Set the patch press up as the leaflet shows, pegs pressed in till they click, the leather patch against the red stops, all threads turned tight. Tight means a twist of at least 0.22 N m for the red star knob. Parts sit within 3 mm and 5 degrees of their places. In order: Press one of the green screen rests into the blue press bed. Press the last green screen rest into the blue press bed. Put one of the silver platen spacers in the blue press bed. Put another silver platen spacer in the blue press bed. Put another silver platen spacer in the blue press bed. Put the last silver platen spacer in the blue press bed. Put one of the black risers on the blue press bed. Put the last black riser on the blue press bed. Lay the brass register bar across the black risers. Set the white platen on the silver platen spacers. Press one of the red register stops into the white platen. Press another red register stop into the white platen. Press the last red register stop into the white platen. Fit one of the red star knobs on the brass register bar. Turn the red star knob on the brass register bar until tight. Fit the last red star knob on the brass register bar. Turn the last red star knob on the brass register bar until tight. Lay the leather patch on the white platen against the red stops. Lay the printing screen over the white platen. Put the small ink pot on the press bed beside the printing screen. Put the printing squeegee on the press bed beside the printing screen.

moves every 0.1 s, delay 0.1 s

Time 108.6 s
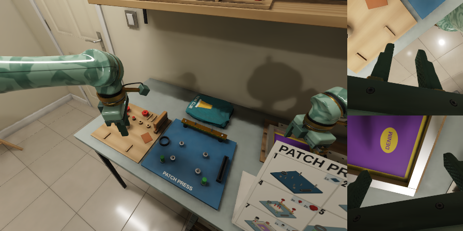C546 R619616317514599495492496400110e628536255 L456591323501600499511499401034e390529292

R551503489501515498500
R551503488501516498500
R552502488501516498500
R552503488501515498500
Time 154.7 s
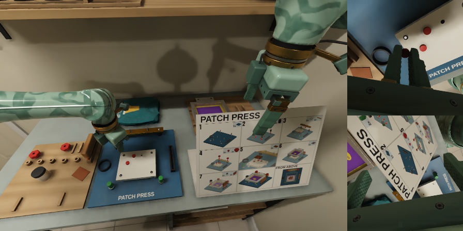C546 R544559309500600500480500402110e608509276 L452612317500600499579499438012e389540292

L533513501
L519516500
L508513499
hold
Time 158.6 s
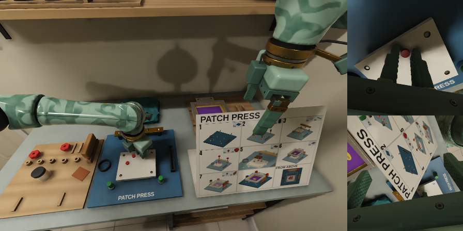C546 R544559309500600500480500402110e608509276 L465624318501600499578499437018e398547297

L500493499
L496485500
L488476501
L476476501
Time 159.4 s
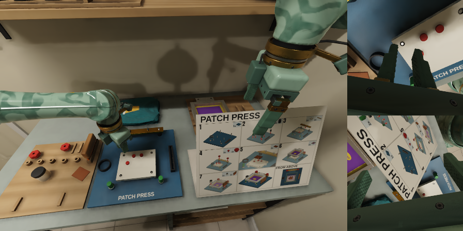C546 R544559309500600500480500402110e608509276 L443613319501600500579499438045e381540285

L448499502500499501500
L448499502500498500500
L447500501
L447500501500499501500
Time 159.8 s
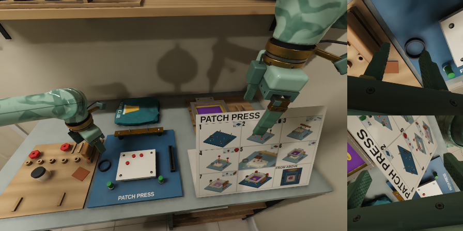C546 R544559309500600500480500402110e608509276 L420613320502600500580499440045e369541271

L447500502500499501500e484497472
L447500502500498501500
L447500502
L448500501
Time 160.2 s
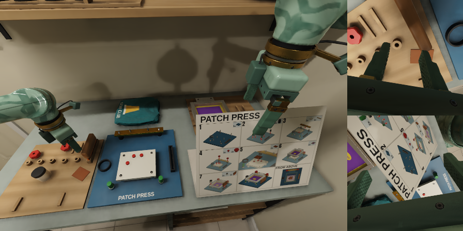C546 R544559309500600500480500402110e608509276 L397613322501600500581499442045e363541259

L447499501500499501500
L447500501500498501500
L448501502500498500500
L449504502
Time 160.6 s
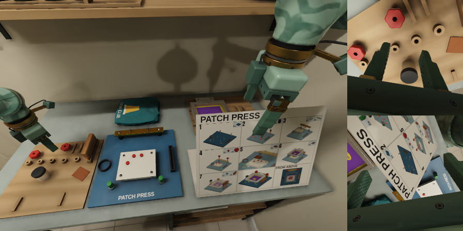C546 R544559309500600500480500402110e608509276 L374614323501600500582499443045e361541253

L451507502500498501500
L456511501
L463517501
L474521501
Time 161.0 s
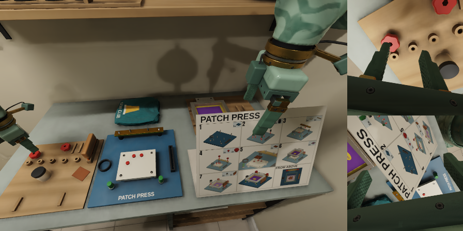C546 R544559309500600500480500402110e608509276 L355619324501600500583499445045e361543254

L487521501
L496515500
L499507500
hold
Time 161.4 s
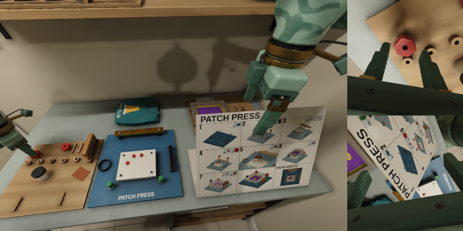C546 R544559309500600500480500402110e608509276 L351625324501600500583500445045e362545256

hold
L501507500500501500500e502497503
L501513499e502501505
L500513500501501500500
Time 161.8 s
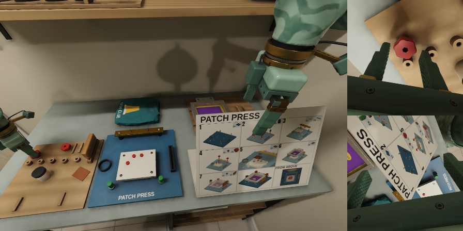C546 R544559309500600500480500402110e608509276 L352629324501600500583500444045e363545258

L500510500
L500507500
L501505499
hold
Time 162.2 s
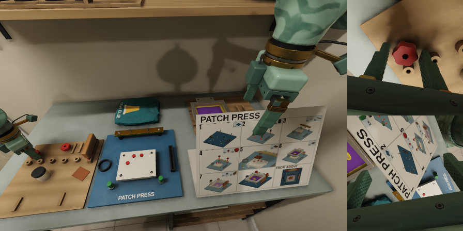C546 R544559309500600500480500402110e608509276 L352632324501600501583500444045e363547258

hold
L500499500500500500478
hold
hold
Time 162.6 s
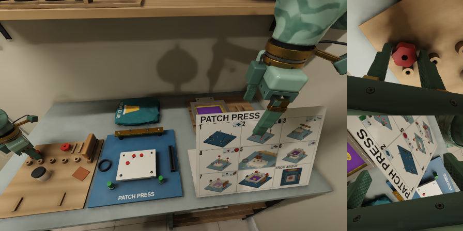C546 R544559309500600500480500402110e608509276 L352632324501600501583500444030e363547258

L500500499
L500498499
L500487499
L501474500500500500490
L506462501
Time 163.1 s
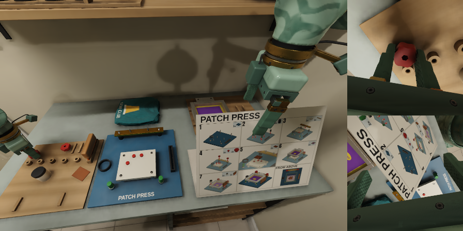C546 R544559309500600500480500402110e608509276 L352629324500600501583500444030e362545256

L512457503499499499500
L520466506499495499500
L526480508500491500500
L527489508500487500500
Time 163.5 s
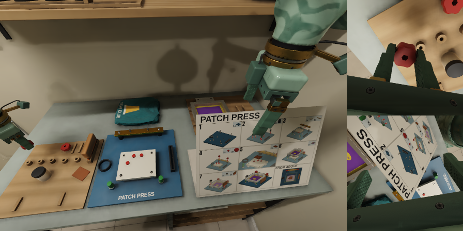C546 R544559309500600500480500402110e608509276 L358613326501600501585500448030e361541255

L524494506500483500500
L524496506500481500500
L526497507500481500500
L528497507500482500500e504495510
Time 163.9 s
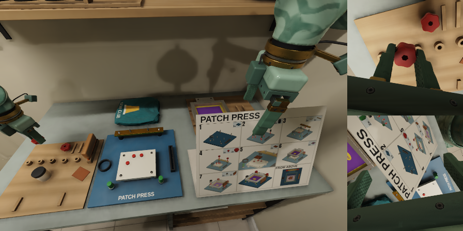C546 R544559309500600500480500402110e608509276 L369611329500600501596500471030e362541258

L529498507500482500500e505494512
L532498509500481500500
L533499509500481499500
L533500509500482499500
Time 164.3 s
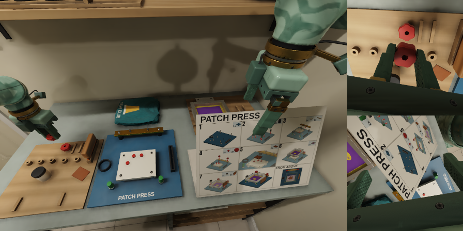C546 R544559309500600500480500402110e608509276 L382610332500600500600500499030e365539264

L534500509500482500500
L534499509500482500500
L534499509501481500500
L534499509501481500500
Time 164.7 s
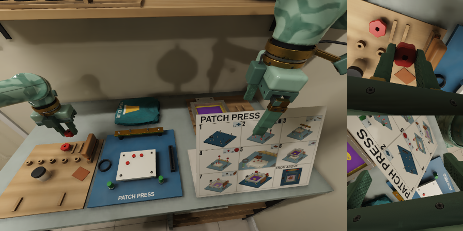C546 R544559309500600500480500402110e608509276 L397610336500600500597500526030e370538272

L533500508500482500500
L532500508500482499500
L530500508500481499500e515494518
L527500507500481500500
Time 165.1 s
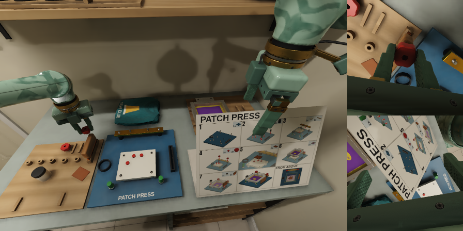C546 R544559309500600500480500402110e608509276 L411611339501600499586500552030e376536280

L525500506500482500500
L523502506500482500500
L522502506501482500500
L524504506501487500500
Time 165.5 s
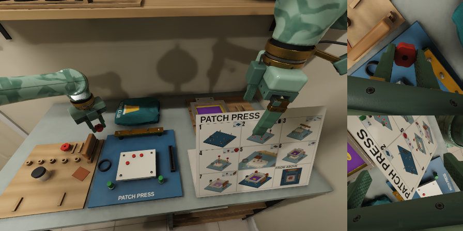C546 R544559309500600500480500402110e608509276 L422611342500600499568501573030e382535286

L526506506500492499500
L521510505500496499500
L514512503
L506508501
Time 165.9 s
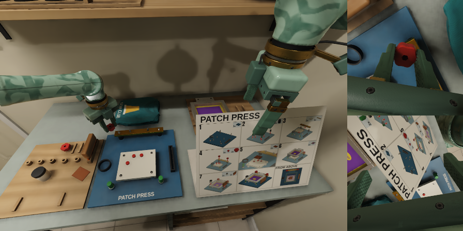C546 R544559309500600500480500402110e608509276 L431615345501600499559500580030e388537291

hold
hold
hold
L501499500
L504500501
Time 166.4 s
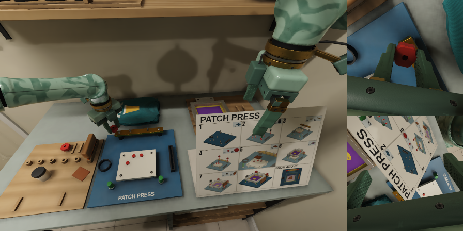C546 R544559309500600500480500402110e608509276 L432616345501600499560500580030e389537292

L505500501
L506500501
L506500501501500501500
L504502501
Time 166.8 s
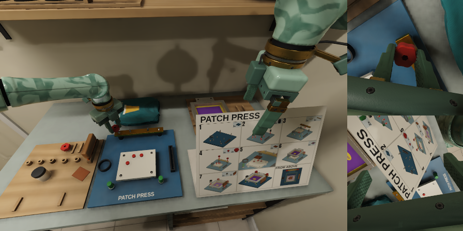C546 R544559309500600500480500402110e608509276 L434617345501600499560500580030e390538293

L502504501
L501505500
L501504500
L500504499
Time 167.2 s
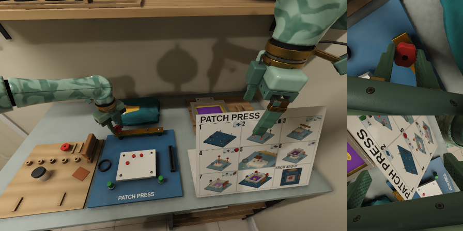C546 R544559309500600500480500402110e608509276 L435619346500600500559500580030e391539294

L500505499
hold
L500501500
hold
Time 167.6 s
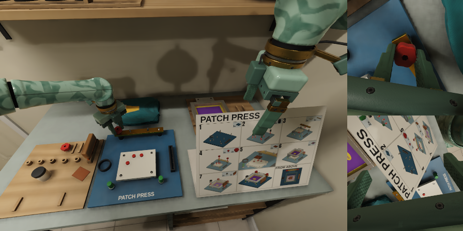C546 R544559309500600500480500402110e608509276 L435620346500600500560500580030e392539294

hold
L500501500500515500500
L500501500500532500500
L500501500500544500500
L500501500499550500500
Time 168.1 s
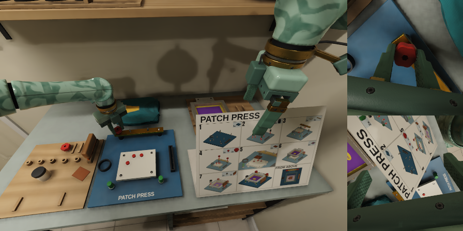C546 R544559309500600500480500402110e608509276 L435620346500600500581500559030e391541293

L500501500499553500500
L500501500499553500500e499506499
L500501499499553500500
L499501499499554500500
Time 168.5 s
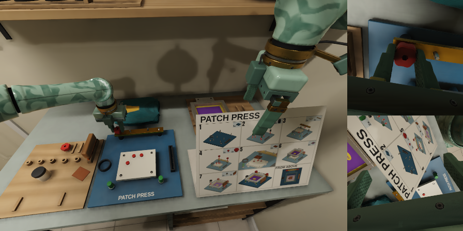C546 R544559309500600500480500402110e608509276 L435620346501600500599499485030e390544292

L499501500499554501500
L499501500499553501500
L499501500499553501500
L499501500499553501500
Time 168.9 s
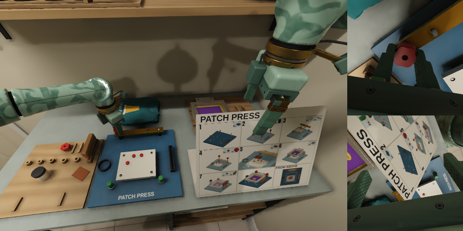C546 R544559309500600500480500402110e608509276 L436620346501600501559500419030e389548292

L499501500499554501500
L499501500499554501500e502503501
L498501500499554502500
L498501500499553502500
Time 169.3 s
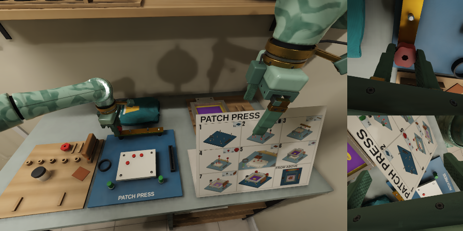C546 R544559309500600500480500402110e608509276 L436620346502600500483500401030e389550291

L498500501500553501500
L499500501500553501500
L499500501500553501500
L499500501500554501500
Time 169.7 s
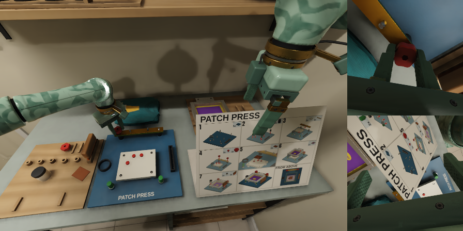C546 R544559309500600500480500402110e608509276 L436620346502600500418501443030e389554290

L499500501500554502500
L499500501500553502500
L499500501500553501500
L499500501500553501500
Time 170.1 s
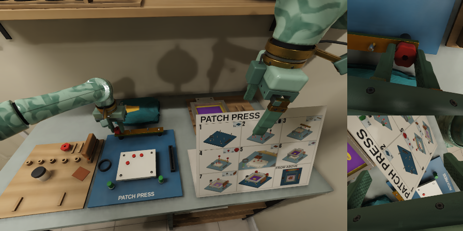C546 R544559309500600500480500402110e608509276 L436620345502600500402502518030e389557290

L499500501500554501500
L499500501500552501500
L500500501500542501500
L500500501500530501516
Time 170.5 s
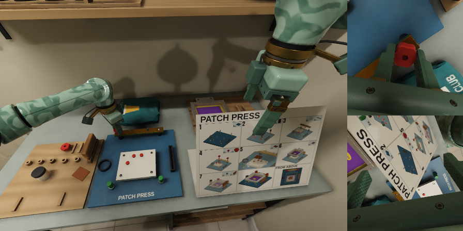C546 R544559309500600500480500402110e608509276 L435620346501600500442501581030e390559289

L500500501500517501500e501498501
hold
hold
L500499499500497500500
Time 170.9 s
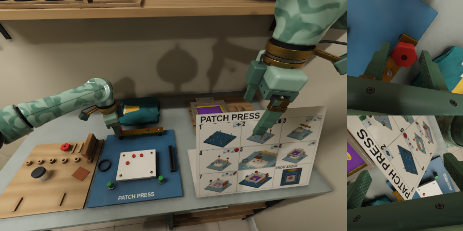C546 R544559309500600500480500402110e608509276 L435620346501600499460501592046e390559289

L500499499500485500500
L500500500501470500500
L500500500501458500500
L500499499500451500500
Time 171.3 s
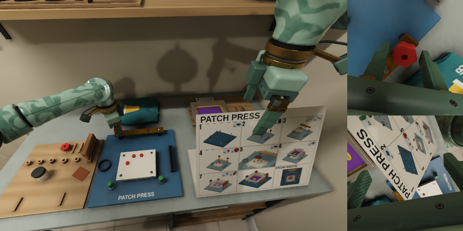C546 R544559309500600500480500402110e608509276 L435620346501600500434500575046e390558289

L500499499500447500500
L500499500501447500500
L500500500501447500500
L500500499500447500500e500491502
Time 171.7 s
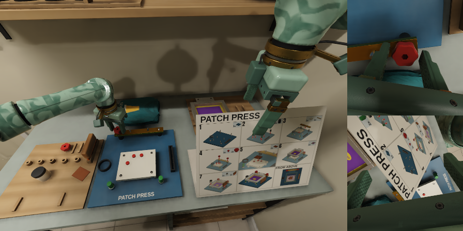C546 R544559309500600500480500402110e608509276 L435620346501600500400501507046e389556290

L500499500500447500500
L500499500501447500500
L500499499501447500500
L500499499500447500500
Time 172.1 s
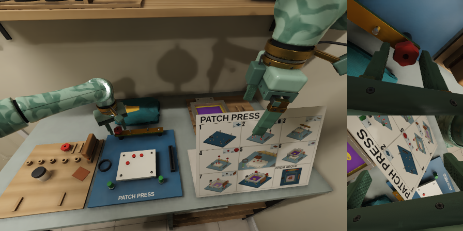C546 R544559309500600500480500402110e608509276 L435621346501600500425500433046e389553291

L500499500500448500500
L500500500500448500500
L500500499501447500500e500491502
L500499499501447500500
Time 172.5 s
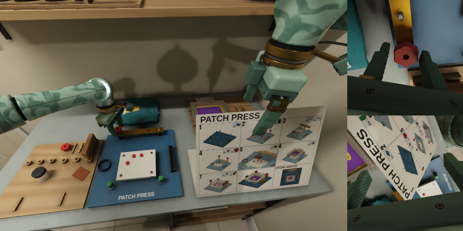C546 R544559309500600500480500402110e608509276 L435621346501600500495500400046e390550291

L500499499500447500500
L500499500500447500500
L500500500501448500500
L500500499501448500500
